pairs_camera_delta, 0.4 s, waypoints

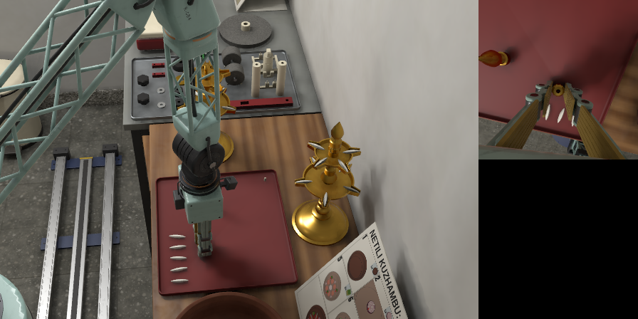R -91 209 1509, -2 68 74, 24 72 -65, 28. Camera 1283, 2 -68 -74

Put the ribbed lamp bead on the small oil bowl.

position x=+0 y=-7 z=-7 rotation rx=+0.0 ry=+0.1 rz=-0.1 grip=-8
